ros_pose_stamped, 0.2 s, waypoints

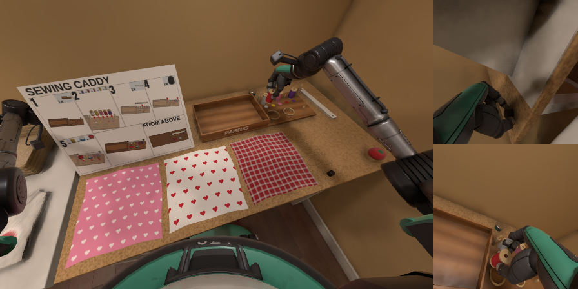R 609 -243 944, 3 9 -99, 100 -1 3, 21, tips 16 29 125, 24 65 125, 6 64 125, -10 43 56, -22 42 51. L 591 510 816, 56 8 -82, -13 99 0, 5, tips 15 -32 124, 16 -62 125, 6 -44 67, -10 -41 59, -21 -40 53. Base. Camera 125 -3 1297, 57 -2 -82, -4 -100 0
right_pose: {position: {x: 0.6094, y: -0.2428, z: 0.9441}, orientation: {x: -0.709, y: -0.704, z: -0.045, w: 0.022}}
right_gripper: {position: 0.0209}
right_thumb: {thumb_x: 0.0158, thumb_y: 0.0286, thumb_z: 0.1246}
right_index: {index_x: 0.0241, index_y: 0.0655, index_z: 0.1250}
right_middle: {middle_x: 0.0057, middle_y: 0.0636, middle_z: 0.1252}
right_ring: {ring_x: -0.0100, ring_y: 0.0433, ring_z: 0.0559}
right_little: {little_x: -0.0219, little_y: 0.0417, little_z: 0.0506}
left_pose: {position: {x: 0.5907, y: 0.5105, z: 0.8157}, orientation: {x: -0.064, y: 0.952, z: 0.023, w: 0.298}}
left_gripper: {position: 0.0054}
left_thumb: {thumb_x: 0.0152, thumb_y: -0.0323, thumb_z: 0.1242}
left_index: {index_x: 0.0156, index_y: -0.0616, index_z: 0.1253}
left_middle: {middle_x: 0.0065, middle_y: -0.0438, middle_z: 0.0670}
left_ring: {ring_x: -0.0095, ring_y: -0.0405, ring_z: 0.0591}
left_little: {little_x: -0.0211, little_y: -0.0402, little_z: 0.0533}
base: {forward: 0.0000, left: 0.0000, turn_left: 0.000}

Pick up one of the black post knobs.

right_pose: {position: {x: 0.6092, y: -0.2427, z: 0.9442}, orientation: {x: -0.709, y: -0.704, z: -0.045, w: 0.022}}
right_gripper: {position: 0.0062}
right_thumb: {thumb_x: 0.0165, thumb_y: 0.0385, thumb_z: 0.1217}
right_index: {index_x: 0.0232, index_y: 0.0605, index_z: 0.1237}
right_middle: {middle_x: 0.0057, middle_y: 0.0589, middle_z: 0.1234}
right_ring: {ring_x: -0.0101, ring_y: 0.0436, ring_z: 0.0559}
right_little: {little_x: -0.0215, little_y: 0.0417, little_z: 0.0505}
left_pose: {position: {x: 0.5874, y: 0.5123, z: 0.8317}, orientation: {x: -0.067, y: 0.952, z: 0.021, w: 0.297}}
left_gripper: {position: 0.0000}
left_thumb: {thumb_x: 0.0154, thumb_y: -0.0383, thumb_z: 0.1230}
left_index: {index_x: 0.0163, index_y: -0.0556, index_z: 0.1236}
left_middle: {middle_x: 0.0065, middle_y: -0.0439, middle_z: 0.0654}
left_ring: {ring_x: -0.0096, ring_y: -0.0408, ring_z: 0.0591}
left_little: {little_x: -0.0206, little_y: -0.0401, little_z: 0.0531}
base: {forward: 0.0001, left: 0.0001, turn_left: 0.000}
